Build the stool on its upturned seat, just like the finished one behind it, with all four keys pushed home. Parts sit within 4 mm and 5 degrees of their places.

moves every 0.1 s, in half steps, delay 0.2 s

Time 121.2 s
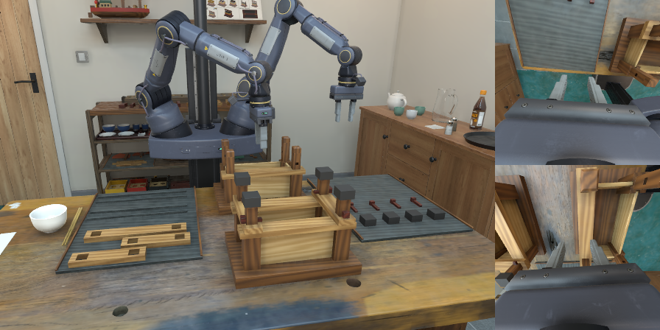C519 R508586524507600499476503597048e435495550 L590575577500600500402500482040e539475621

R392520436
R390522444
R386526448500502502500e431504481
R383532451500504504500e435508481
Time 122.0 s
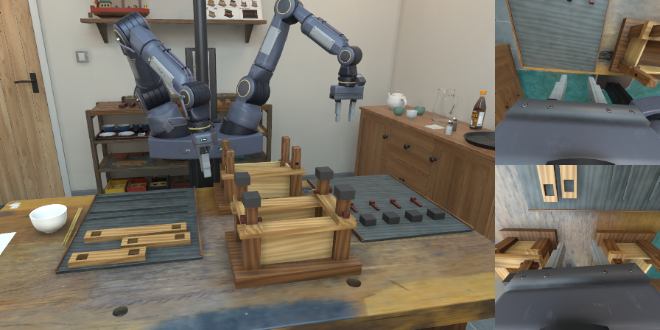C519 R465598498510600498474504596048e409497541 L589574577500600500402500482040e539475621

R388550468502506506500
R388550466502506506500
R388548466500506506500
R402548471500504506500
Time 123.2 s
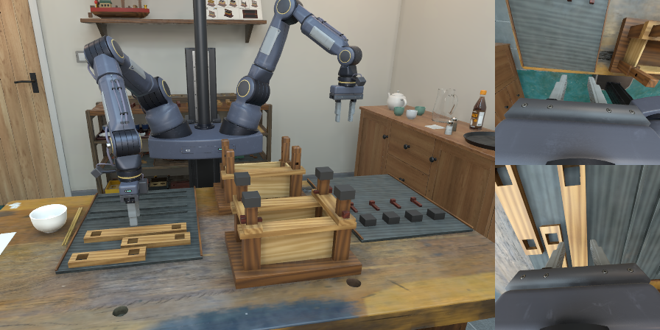C519 R417627482500600500482500598048e391513532 L589574577500600500402500482040e539475621

hold
R502498500
hold
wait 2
R500512502
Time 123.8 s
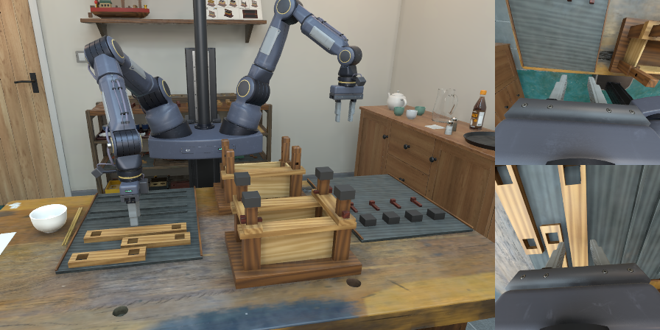C519 R417627482500600500482500598048e391513532 L589574577500600500402500482040e539475621

R500526504
R500536502
R500538500
R498536502
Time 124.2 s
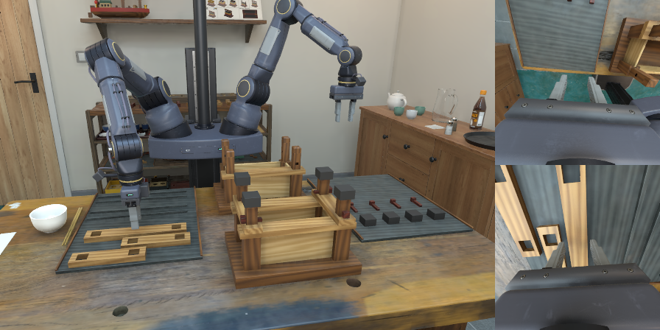C519 R417632482500600500482500598048e392516530 L589574577500600500402500482040e539475621

R498528502
R498514502
R500504502
hold
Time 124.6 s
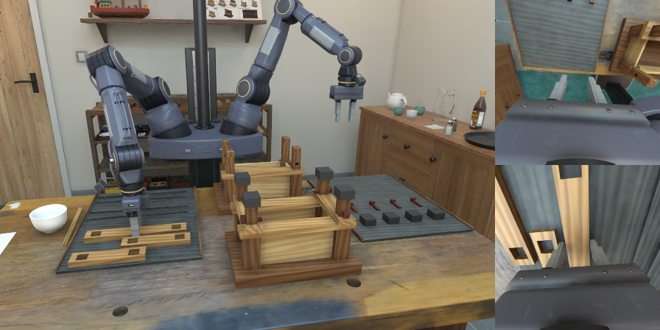C519 R417638483500600500482500598048e393520528 L589574577500600500402500482040e539475621

R500498502500500500460
R500498502500500500460
R500498502500500500460
hold
R498498502500500500490
R498498502500500500490
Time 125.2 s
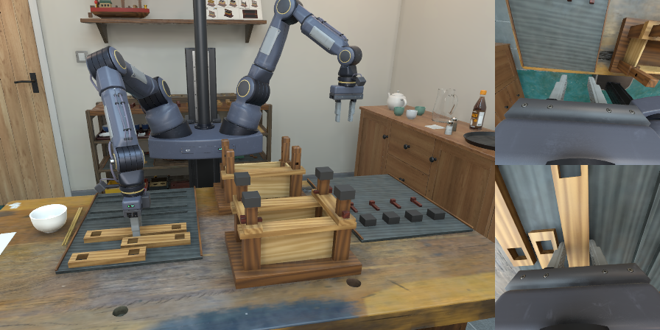C519 R417638483500600500482500598044e393520528 L589574577500600500402500482040e539475621

R498498500500500500490
hold
hold
R500498502
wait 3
R500482502
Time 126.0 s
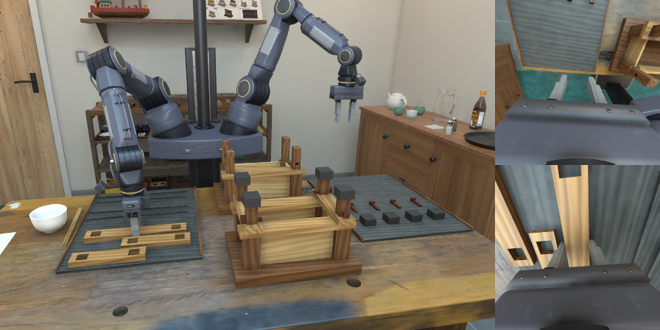C519 R417638483500600500482500598043e393520528 L589574577500600500402500482040e539475621

R500460502500498500500
R506436504500494500500
R512418507500486500500
R523408512502470500500e488452529
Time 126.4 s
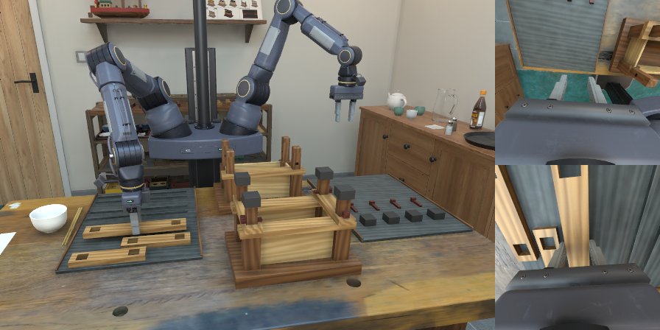C519 R417633483500600500481500598043e393517529 L589574577500600500402500482040e539475621

R535406515502456500500
R541412517502446500500
R549414522504438498500
R551418522504436498500
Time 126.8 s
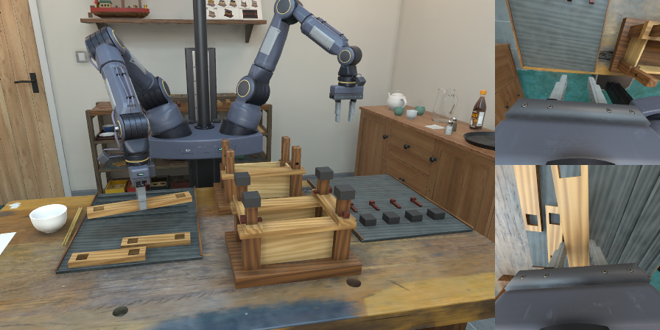C519 R424613485500600501456499590043e391507535 L589574577500600500402500482040e539475621

R551418520502436498500
R551418522502436500500
R548424524502438500500
R550430526504438498500e507490509
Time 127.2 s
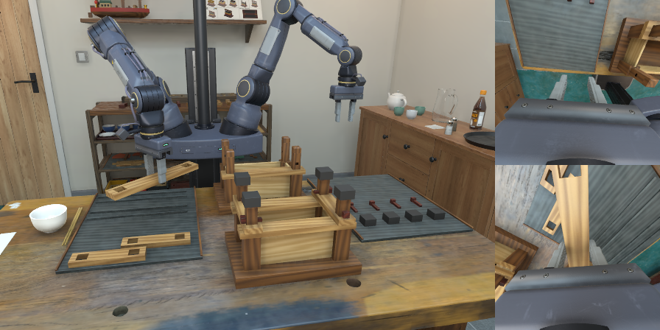C519 R435595489500600503419498559043e392499541 L589574577500600500402500482040e539475621

R550436528504438498500e508492505
R552446534502438498500e512492505
R555454540500438498500e516492505
R557466546502436498500e518496501
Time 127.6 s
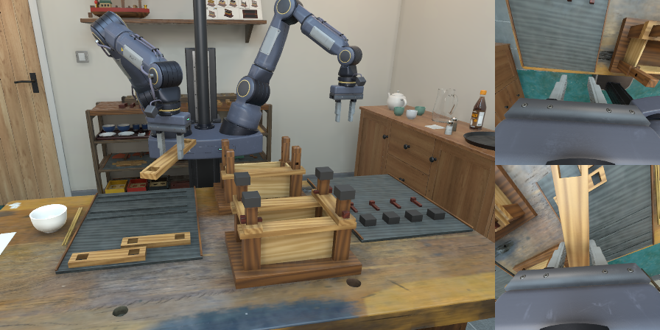C519 R447579496499600505400498510043e394495544 L589574577500600500402500482040e539475621

R557474548502438498500e520498497
R558484552502438498500
R560490559500438496500
R561496565500438496500
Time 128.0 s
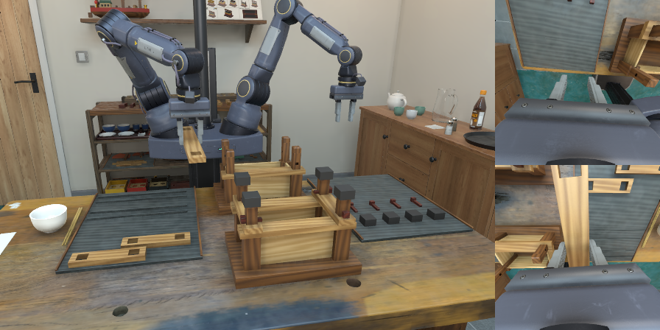C519 R461574506497600505408499462043e398494544 L589574577500600500402500482040e539475621

R563500571502438496500
R565502575502440498500
R566504581500440496500e539508493
R569506593498440496500e543510493
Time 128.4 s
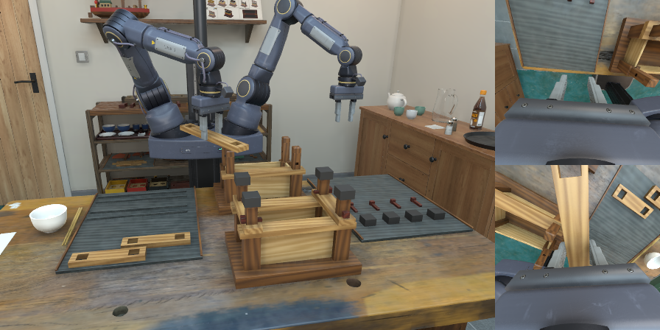C519 R475574521497600505435502424043e405494543 L589574577500600500402500482040e539475621

R569508601498440496500
R571508605498444496500
R570510609498446496500
R566510607498448498500
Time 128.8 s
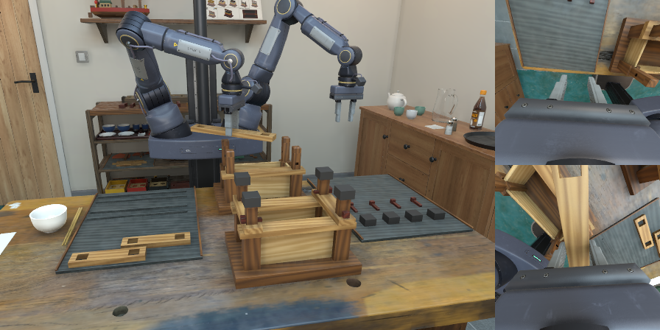C519 R490576542498600502474502403043e416496543 L589574577500600500402500482040e539475621

R561510601498454498500
R552516586498462498500e566516509
R537520565498470498500
R521522540500482498500
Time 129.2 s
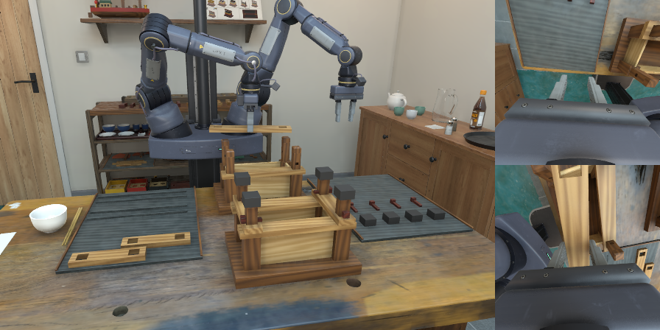C519 R503578561499600500506500400043e428497545 L590574577500600500402500482040e539475621

R505522514
R500518504
R498510502
R498504502
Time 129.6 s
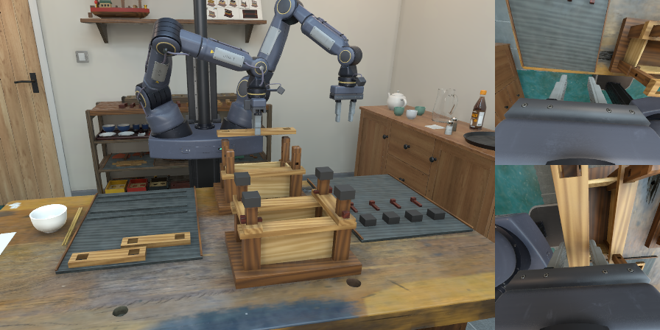C519 R507584568500600500517500401043e436501546 L589574577500600500402500482040e539475621

R498500502
R498498502500498500500
hold
R498498502
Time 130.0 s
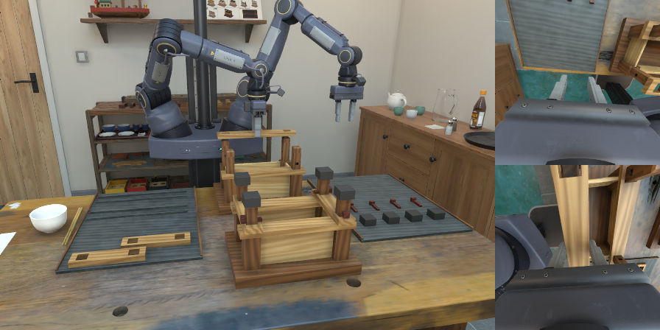C519 R507585568499600500518500402043e437501546 L589574577500600500402500482040e539475621

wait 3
R496498502
hold
R496498502
hold
hold
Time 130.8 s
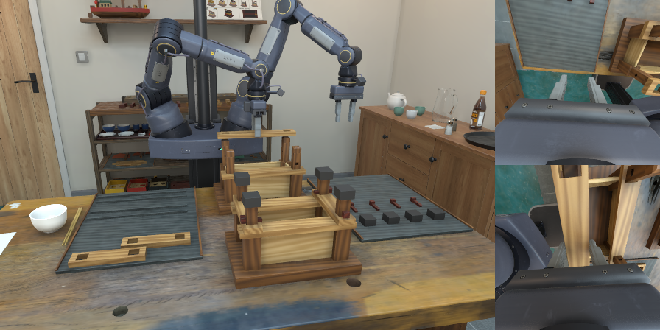C519 R507585568499600500518500402043e437501545 L590574577500600500402500482040e539475621

R498506500
R496514500
R496518502
R496516502
hold
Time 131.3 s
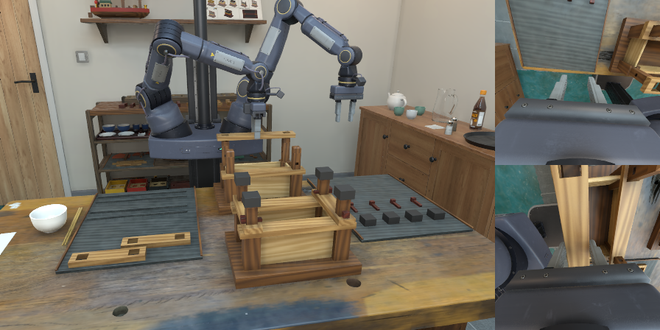C519 R507588568499600500518500402043e437502545 L590574577500600500402500482040e539475621

hold
R498498502
hold
R498500502
R498514502
R498530502
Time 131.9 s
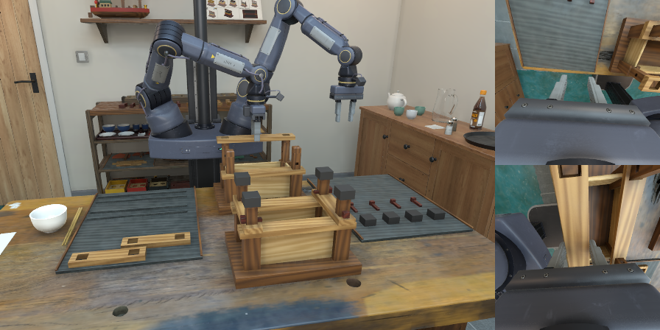C519 R507589568499600500518500402043e438502545 L590574577500600500402500482040e539475621

R498544502
R498550502e517526489
R498554502e517530487
R498552500
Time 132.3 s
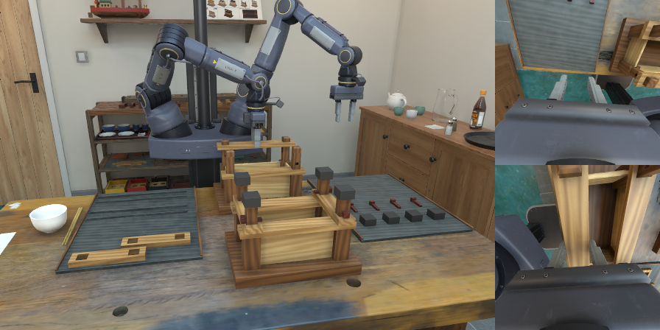C519 R507598568499600500518500402043e441506543 L590574577500600500402500482040e539475621

R498546500
R498536502
R498526502
R498516502
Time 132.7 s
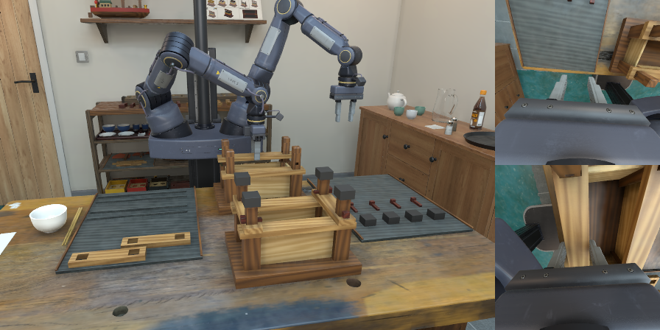C519 R507609568499600500518500402043e444511542 L590574577500600500402500482040e539475621

hold
hold
R498502502500500500513
hold
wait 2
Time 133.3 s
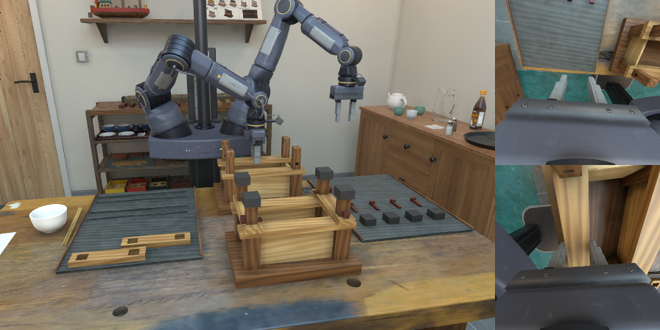C519 R507611568499600500518500402043e445512542 L589574577500600500402500482040e539475621

hold
hold
R498494502
R498478502
R498458502
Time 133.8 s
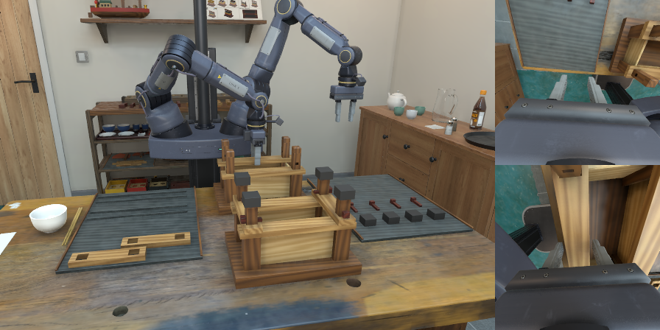C519 R507611568499600500518500402056e445512542 L590574577500600500402500482040e539475621

R498428500
R498404500500500500492e467460510
R493388491e457458509
R480388478e447458506
